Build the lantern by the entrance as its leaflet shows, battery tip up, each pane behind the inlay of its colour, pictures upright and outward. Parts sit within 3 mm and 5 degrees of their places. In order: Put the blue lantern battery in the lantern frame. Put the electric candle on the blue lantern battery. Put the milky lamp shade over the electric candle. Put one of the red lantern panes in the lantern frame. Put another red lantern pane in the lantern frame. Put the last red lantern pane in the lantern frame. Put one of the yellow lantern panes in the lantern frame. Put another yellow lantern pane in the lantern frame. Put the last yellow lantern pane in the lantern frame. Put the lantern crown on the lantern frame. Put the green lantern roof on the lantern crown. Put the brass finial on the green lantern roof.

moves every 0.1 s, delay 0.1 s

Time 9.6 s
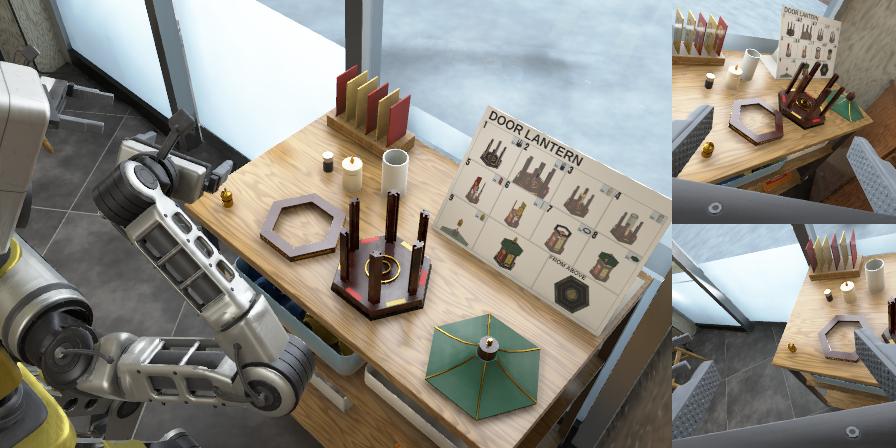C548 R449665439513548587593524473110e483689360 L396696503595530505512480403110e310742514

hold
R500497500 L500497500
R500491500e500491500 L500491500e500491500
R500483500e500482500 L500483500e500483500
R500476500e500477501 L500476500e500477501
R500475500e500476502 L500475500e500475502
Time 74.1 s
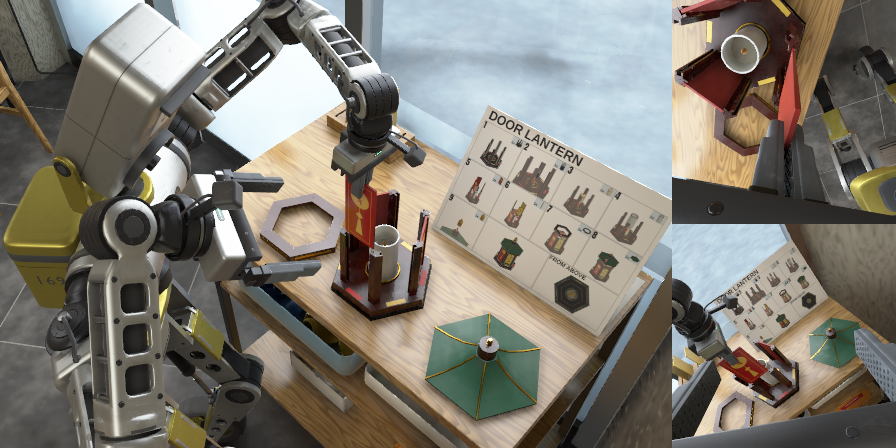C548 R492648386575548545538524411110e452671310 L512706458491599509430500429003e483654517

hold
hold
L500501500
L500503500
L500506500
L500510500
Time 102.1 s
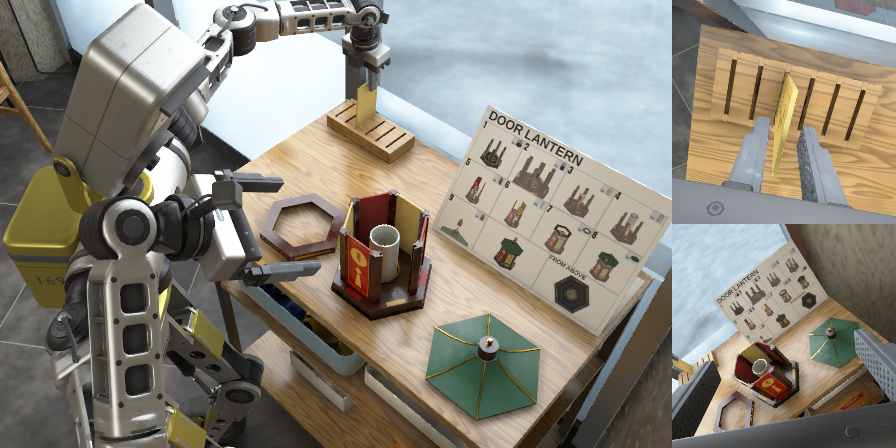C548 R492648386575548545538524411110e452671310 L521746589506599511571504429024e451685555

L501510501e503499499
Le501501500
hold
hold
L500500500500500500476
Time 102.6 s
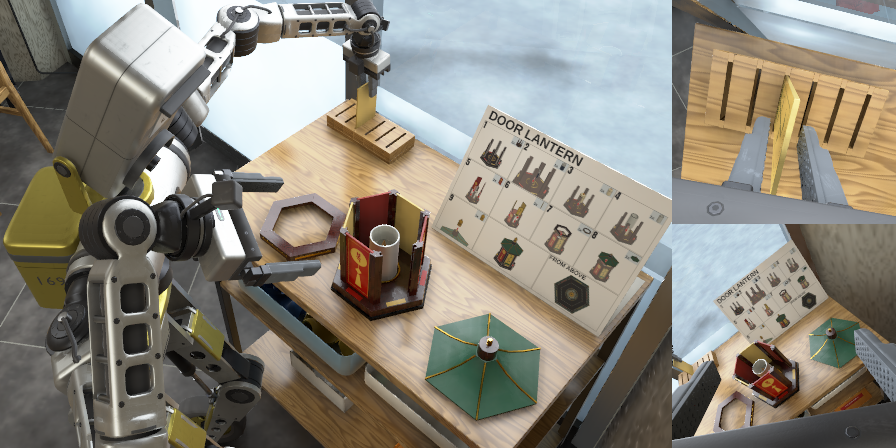C548 R492648386575548545538524411110e452672310 L522750589506599512571504429024e452685555

hold
hold
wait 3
L500496500
L500491500
L501482498500501500500
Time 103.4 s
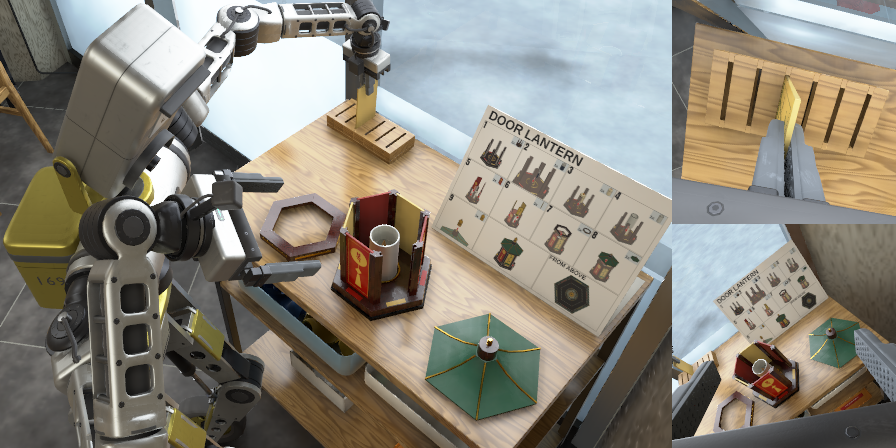C548 R492648386575548545538524411110e452672310 L522749589506599512571504429003e452685555

L501474494500504500500
L503470484500511500500
L504470473499520500500
L504472461499530500500
L504475451499537500500
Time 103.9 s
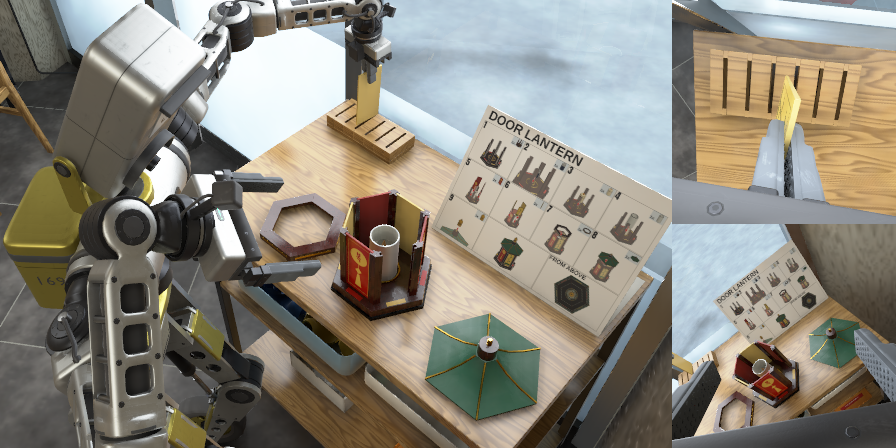C548 R492648386575548545538524411110e452672310 L523736582508599510558504418003e449683556

L505476446499540500500
L505477445499542500500
L504477444499543500500
L504477443499543501500
L504477443499542501500e514483493
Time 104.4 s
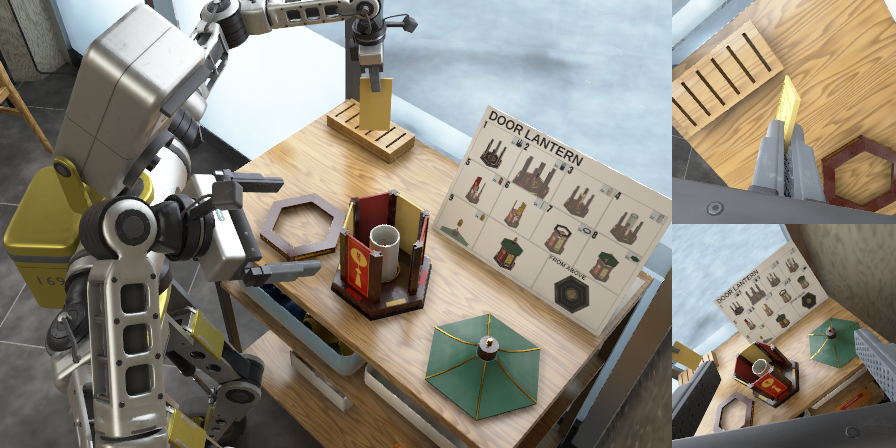C548 R492648386575548545538524411110e452672310 L525723554513599502486503401003e447682556

L504477443499542501500
L504476444499543500500
L503477444499543501500
L503478445499542501500
L503480445499542500500
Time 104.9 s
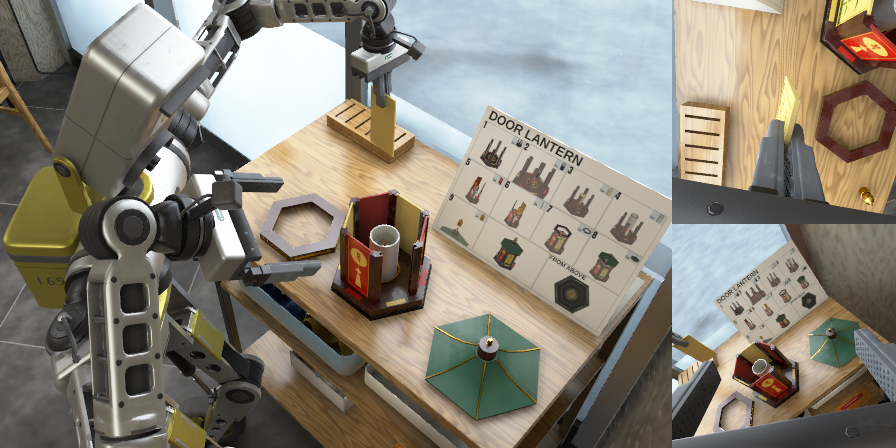C548 R492648386575548545538524411110e452672310 L527710523508599492418502442003e456673551

L503485445499542500500
L503489445500543501500e527483475
L503493445500543501500
L503496445500542500500
L503498446500542500500
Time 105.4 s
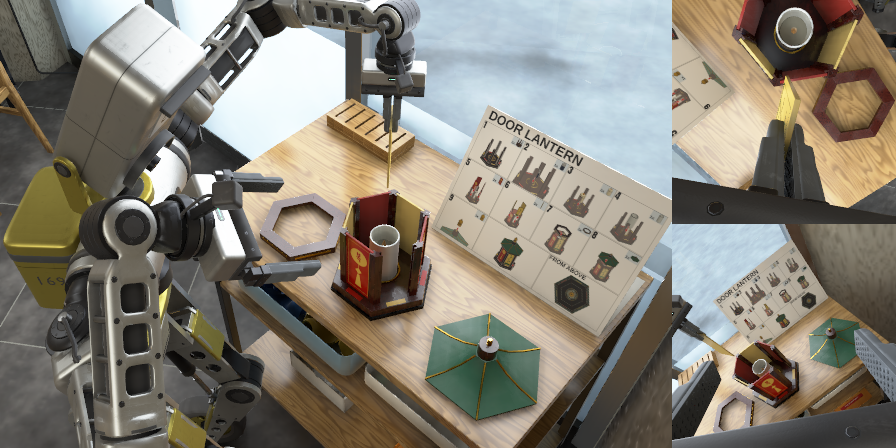C548 R492648386575548545538524411110e452672310 L528702493498599488402501519003e471664539

L503498446500543501500
L503498447500543501500e527493459
L503499449500541500500e523494458
L503502456499535500500e519499463
L502506466499528500500
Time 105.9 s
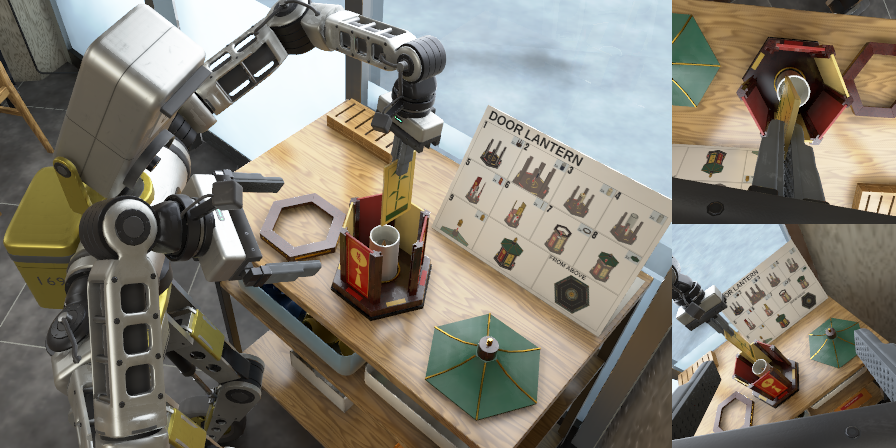C548 R492648386575548545538524411110e452672310 L530701463490599494446499584003e487661517

L502510479500517500500
L501511489500508500500
L500510496500503500500
L500507500
hold
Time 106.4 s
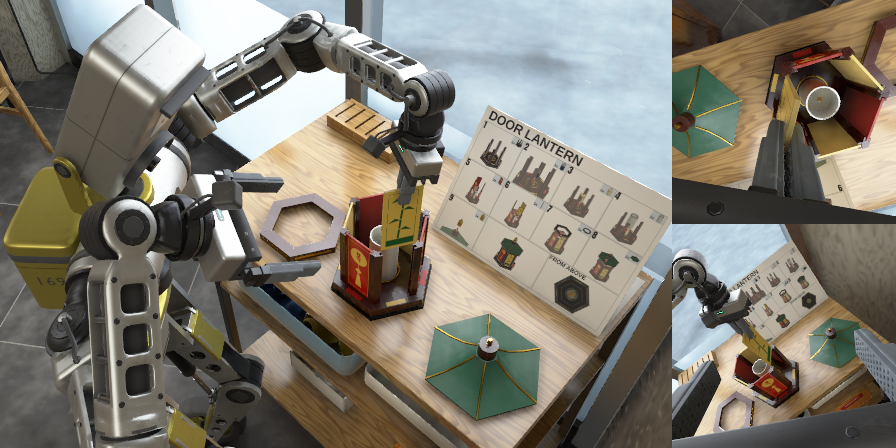C548 R492648386575548545538524411110e452672310 L531706452488599497473500596003e491663508

hold
hold
L500501500
L500502500
L500506500
L499510500
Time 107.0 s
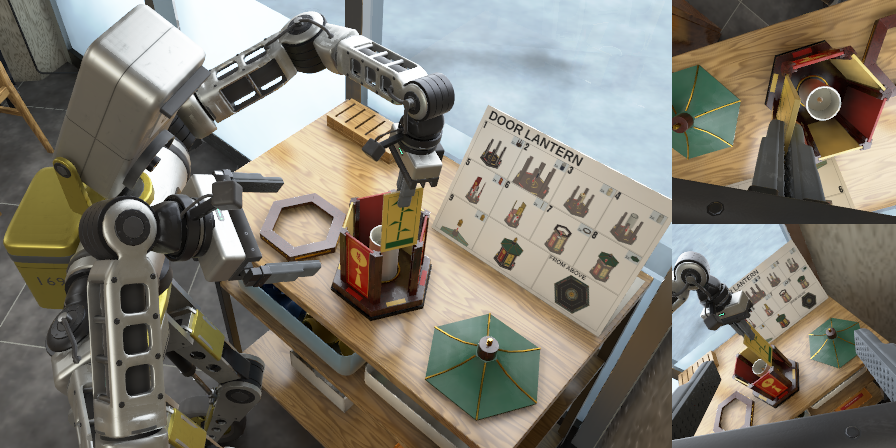C548 R492648386575548545538524411110e452672310 L531707453488599497473500596003e492664509

L499516500
L500521500500501499500
L500529500
L500536500
L500540501
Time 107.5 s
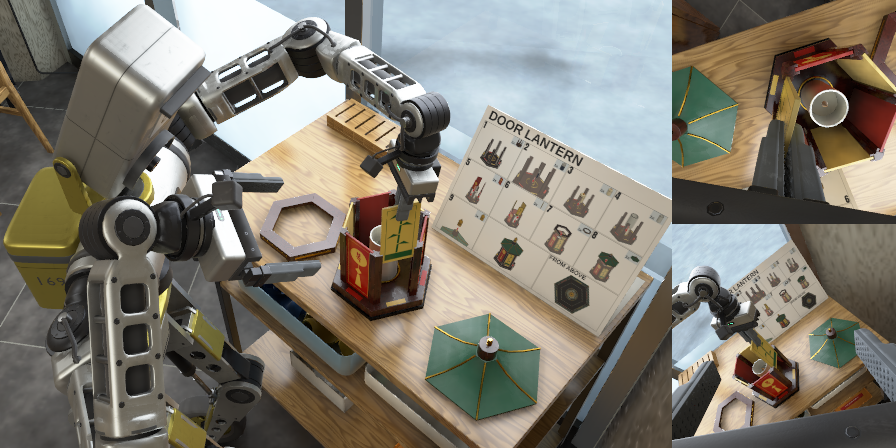C548 R492648386575548545538524411110e452672310 L530717452489599497474500597003e493668511

L500541501e503516504
L500540500e503515502
L500538500e503515501
L500530500
L500521500
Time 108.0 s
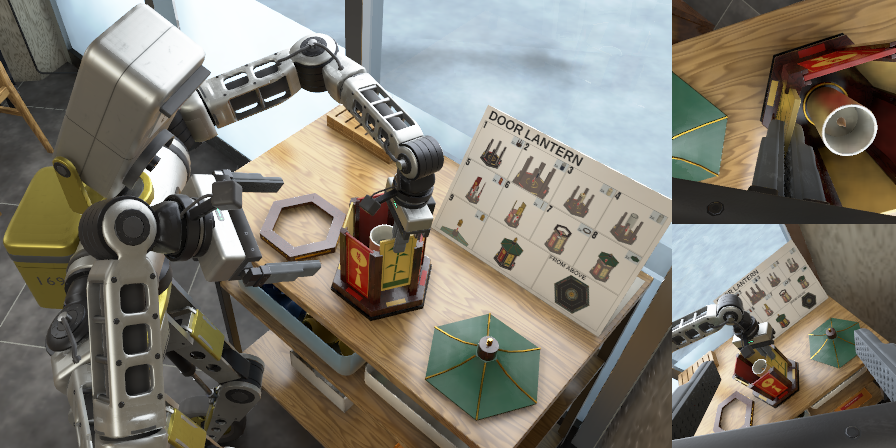C548 R492648386575548545538524411110e452672310 L530739453488599497474500596003e495677512

L500512500
L500506500
L500502500
hold
hold
L500501500500500500521
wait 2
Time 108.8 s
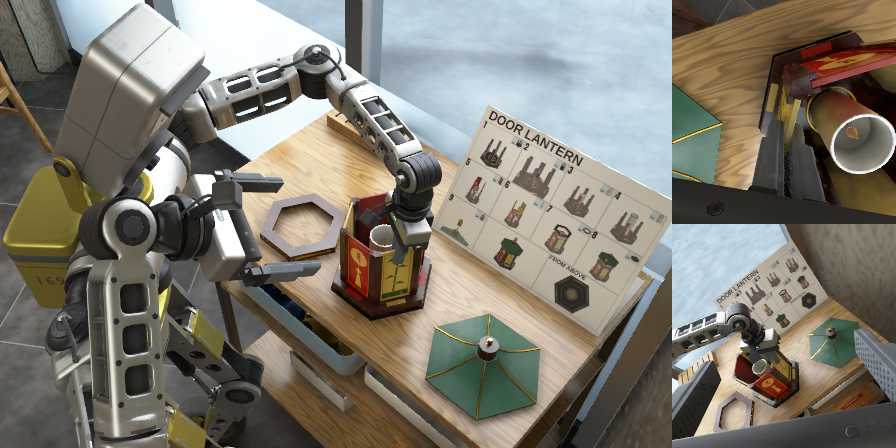C548 R492648386575548545538524411110e452672310 L530746453488599497474500596003e495681512

hold
hold
hold
hold
hold
L500494500
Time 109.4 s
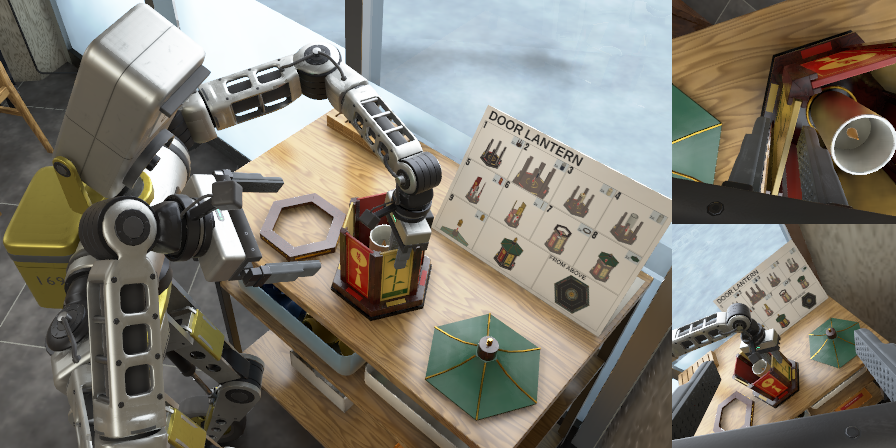C548 R492648386575548545538524411110e452672310 L530746453488599497474500596024e495681512

L500487500500500499500
L498478502499499496500
L494472504498499492500
L485472510497500485500
L474477515497500481500
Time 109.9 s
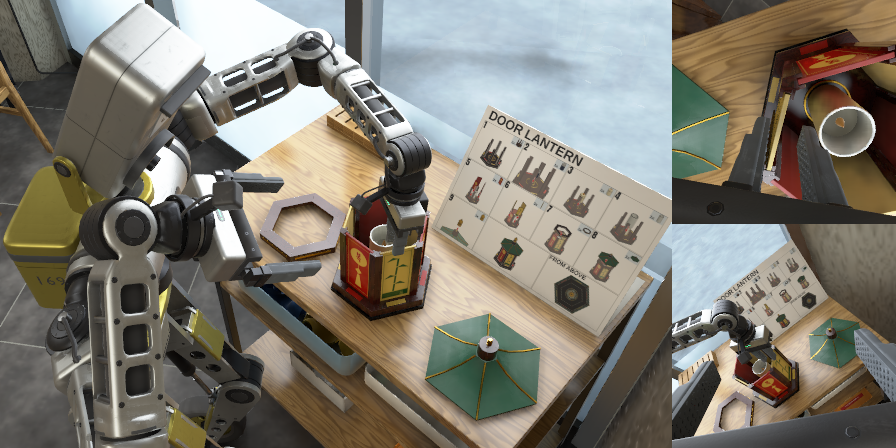C548 R492648386575548545538524411110e452672310 L529736454498600495473504596024e493676516

L461484521498500486500e469487540
L453490524500500496500
L453493523502500509500
L457495520503500518500
L469497514503501519500
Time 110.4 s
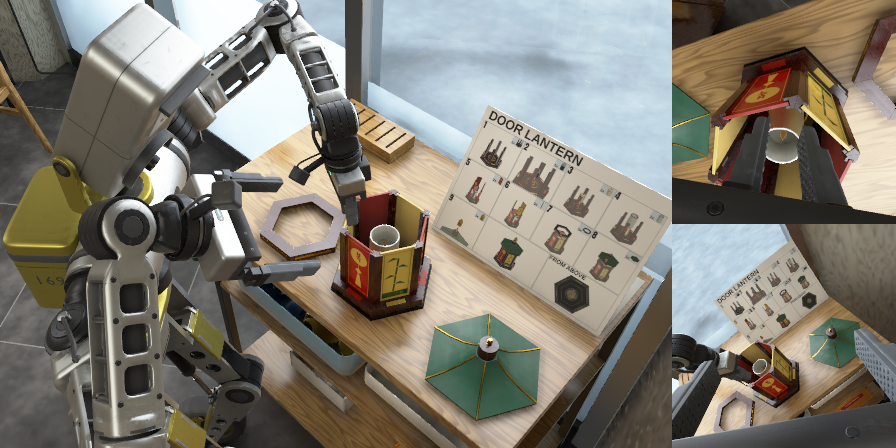C548 R492648386575548545538524411110e452672310 L506729466506600494473507596024e478671535

L482498508502501515500
L492499503501500509500
hold
L499500500
hold
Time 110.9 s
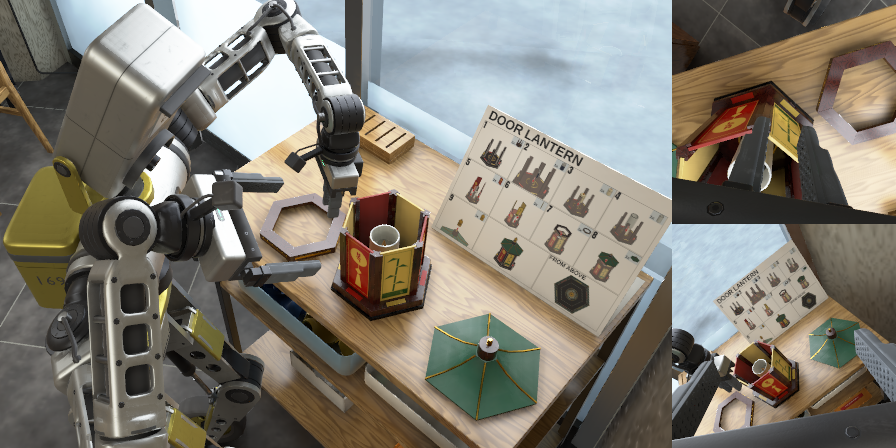C548 R492648386575548545538524411110e452672310 L499728469488599496473500596024e477672537

B500500501
B498500508
B493500522
B489500538
B485499551
R500500501 L500500501 B482499561
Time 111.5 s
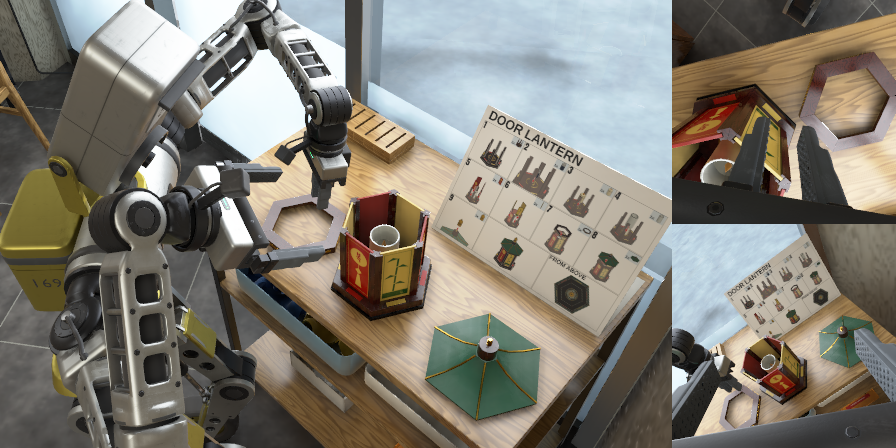C548 R492648393571548551546524414110e457672312 L492728476489599496465500594024e468672541

R500500501 B480499567
L499500501 B480499570
B480499568
B481499563
B484499555
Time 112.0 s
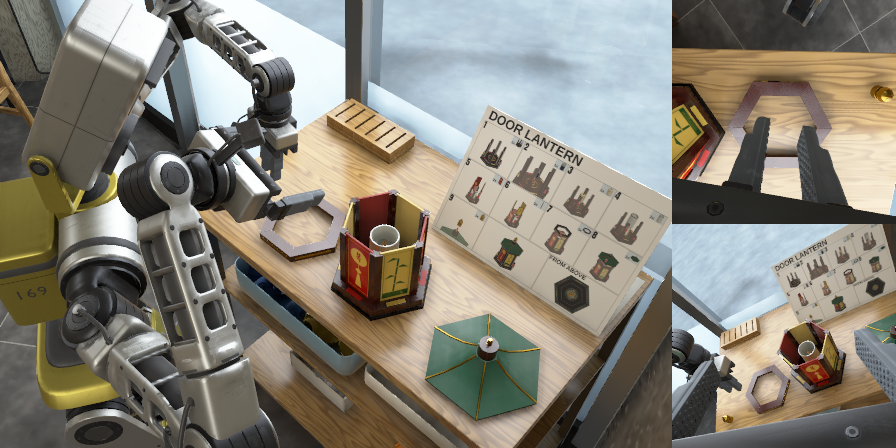C548 R488648414556548568566524429110e475671327 L467728495490599493443500582024e428672551

B488499543
B492499529
R501500499 L501500499 B496500514
R501500498 L501500499 B499500511
B501500523
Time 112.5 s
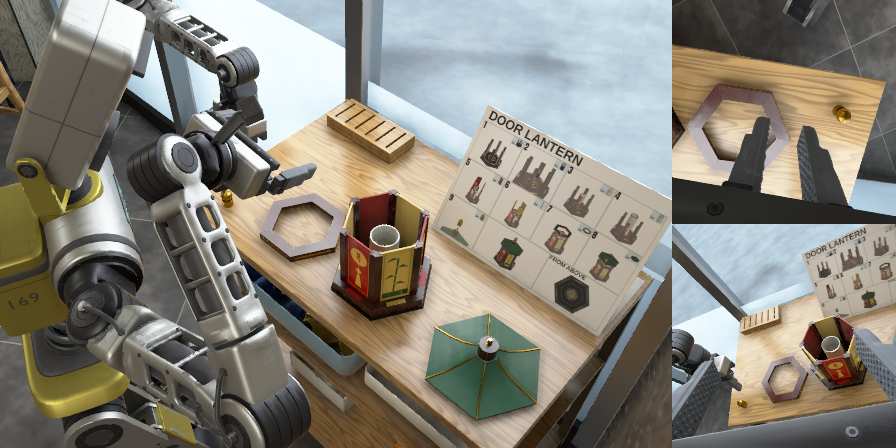C548 R484648423547548574574524437110e483671337 L454728500491599492433500574024e404672552

R500501501 B501500537
B500500540
B499500530
hold
R501500498
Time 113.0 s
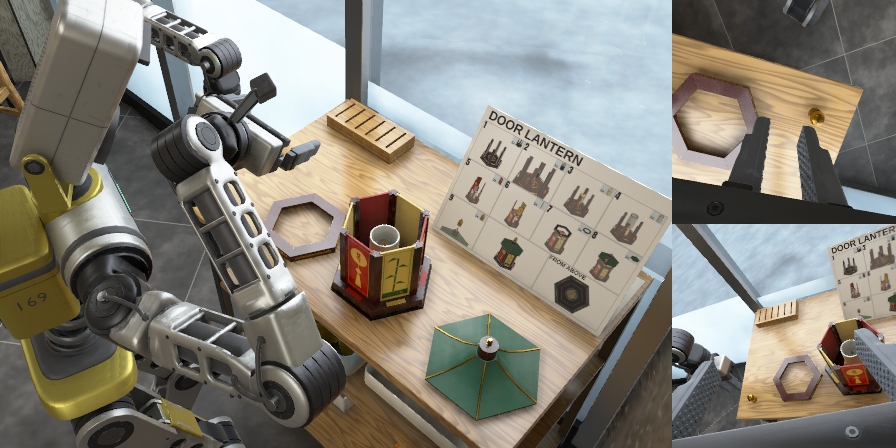C548 R484648434538548579581524446110e493671348 L446728507492599491425500566024e391672552

hold
hold
hold
L501502501501496499500
L504505502501490499504
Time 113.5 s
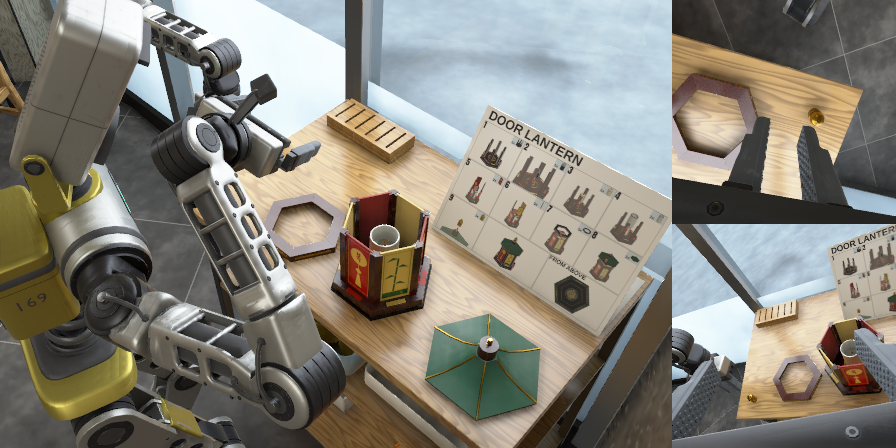C548 R484648433539548579581524446110e492672347 L446728507492599491425500566024e390672552

L506509504502481498500
L509514505503472497508
L511517507503464495500
L513519508503460494505e498502501
L514519508501458494500e499503501
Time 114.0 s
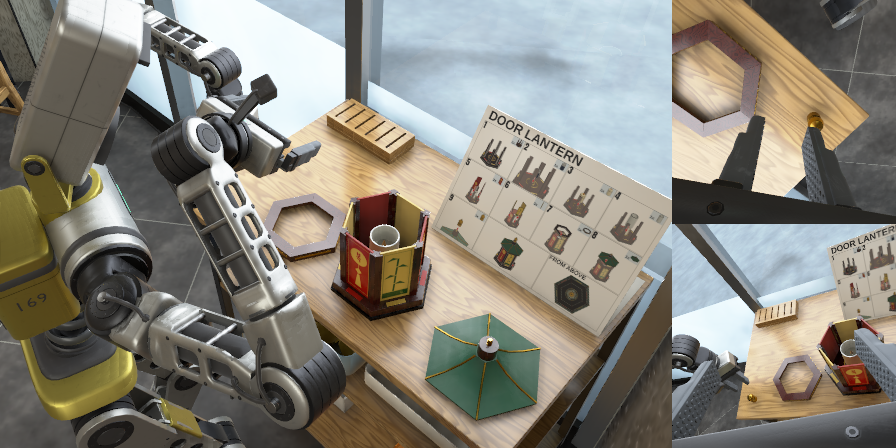C548 R484648433539548579581524446110e492672347 L451735510502600494403503522037e390674553

L514519508500458494504e500504501
L513520509499458493500
L513519508498458492504
L513519508497458492500
L513519509495458491505
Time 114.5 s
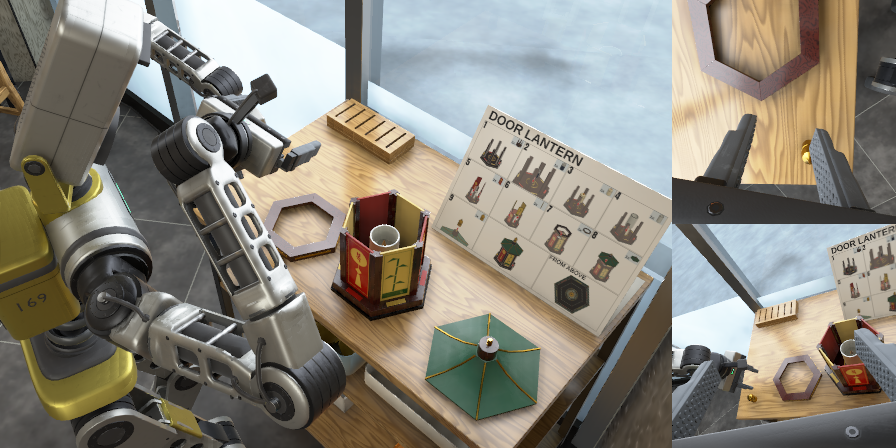C548 R484648433539548579581524446110e492672348 L458746514517599500417515446045e390677553

L514519509494458490500e501509501
L513519508493459490504
L513519508492459490500
L513519509490460490503
L513519508490464489500
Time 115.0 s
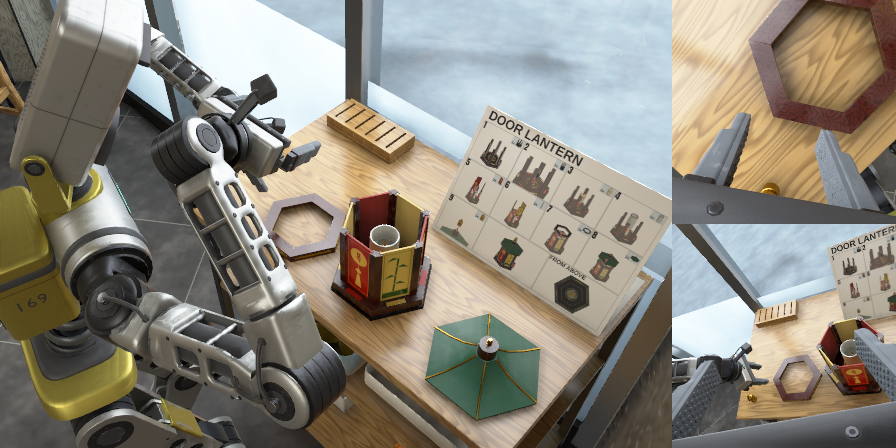C548 R484648433539548579581524446110e492672348 L466756519532595507482513403057e391683554

L513520507492469490500
L512520506494477493500e508513499
L510519504496486495500
L507514503498494497500
L504509501
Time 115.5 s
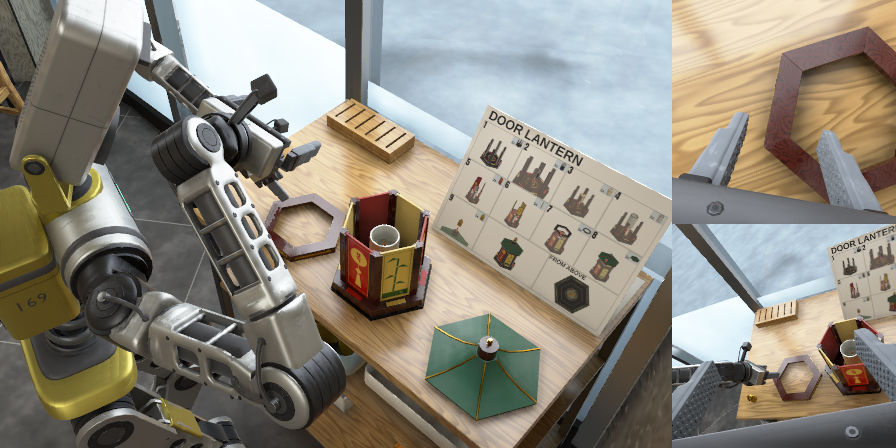C548 R484648433539548579581524446110e492672347 L472767522541591511526500404057e393692554

L502504501
L501501500
hold
hold
L502503501
L504507501500499500500
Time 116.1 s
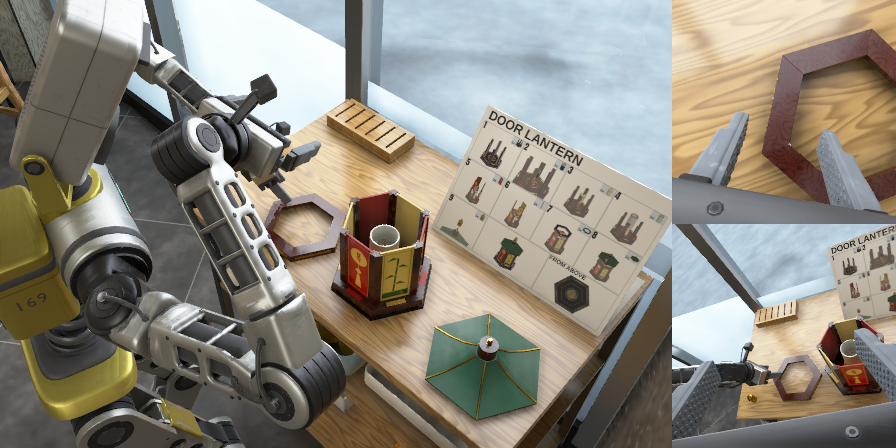C548 R484648433539548579581524446110e492672347 L473769522541590511526500404057e394693554

L507513502
L509518503
L510521503
L509521502
L507516502
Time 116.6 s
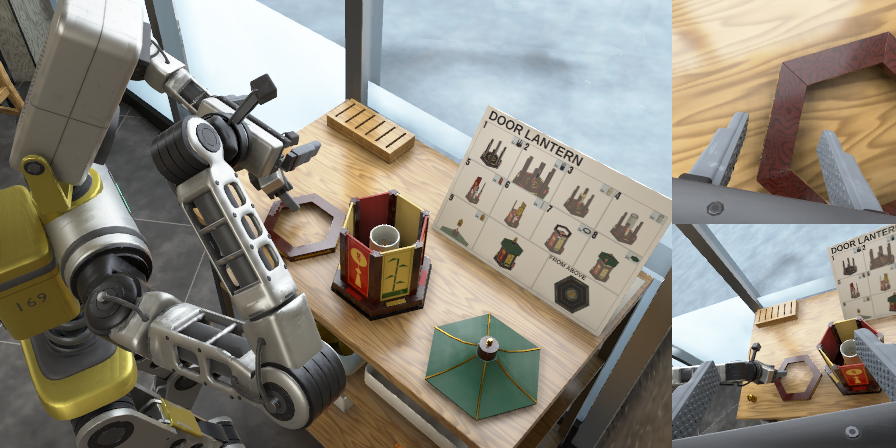C548 R484648433539548579581524446110e492672347 L477777524541591512527500404057e398697552

L505510502
L502505501
hold
hold
L500500500500500500460
L500500500500500500460e502495500
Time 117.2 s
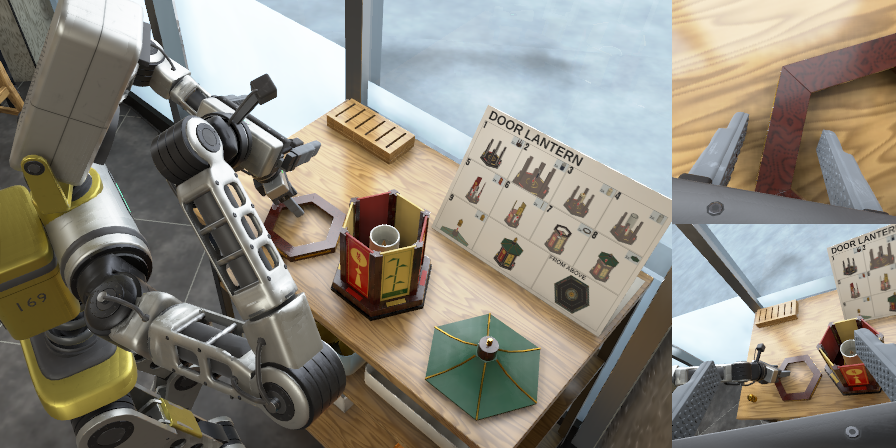C548 R484648433539548579581524446110e492672347 L479781524541591512527500404057e401700551

L500500500500500500460e502495500
L501499500500500500476e501498500
Le500500500
hold
hold
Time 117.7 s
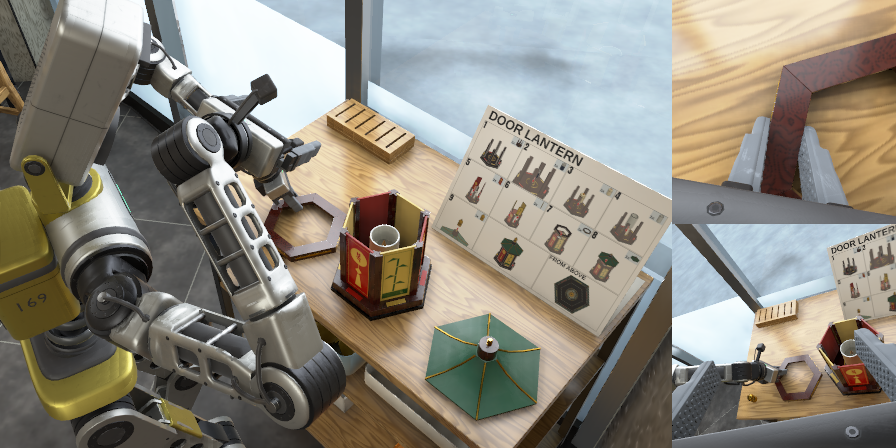C548 R484648433539548579581524446110e492672348 L479781524541591512527500404024e401699551

hold
L500495500
L500488500
L500475500
L500462499
L501450499
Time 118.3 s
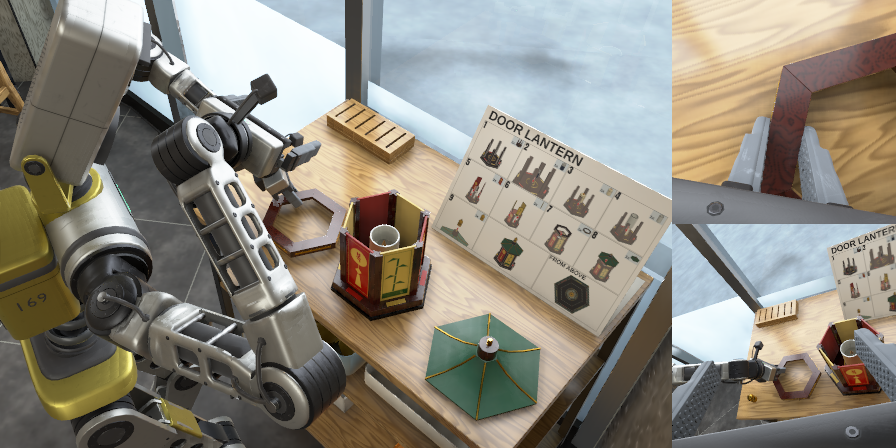C548 R484648433539548579581524446110e492672348 L479776524541590512527500404024e400697552

L502442498e495471501
L503438497
L504439496
L509445493
L516453488
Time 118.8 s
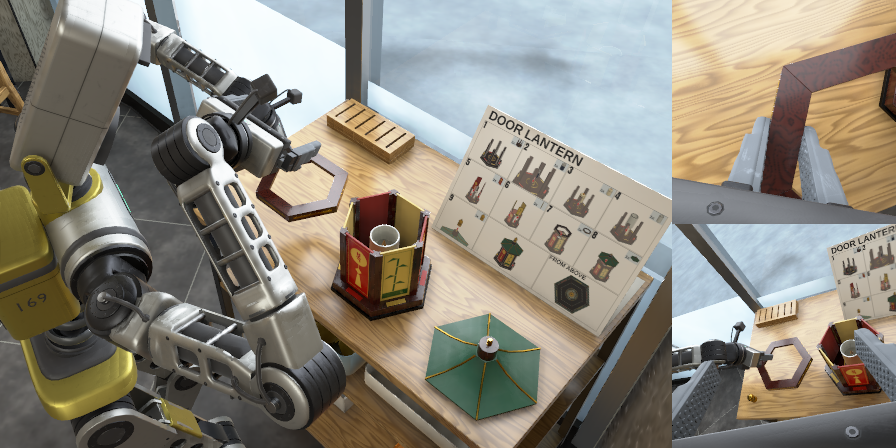C548 R484648433539548579581524446110e492672348 L480745523541590512527500404024e396682553

L526467479e528480486
L535480471
L542490465
L547496461
L549499460
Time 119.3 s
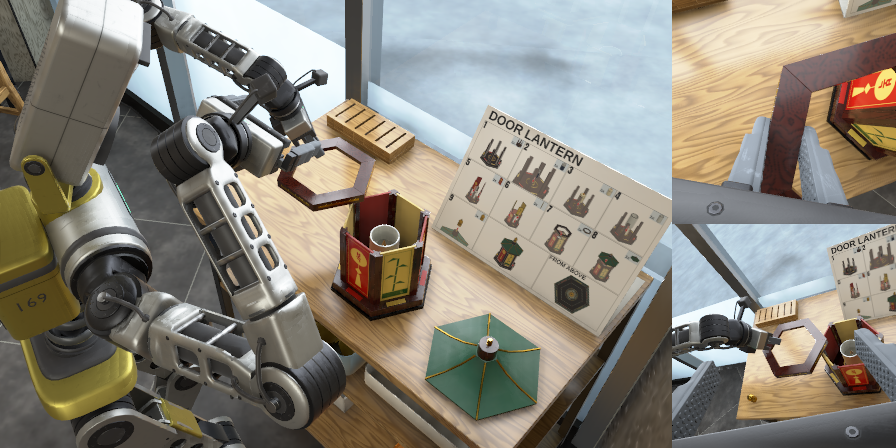C548 R484648433539548579580524446110e492672348 L496729510540591512527501404024e413674543

L547501461
L540504466
L533507473
L522510483
L512512491500501499500
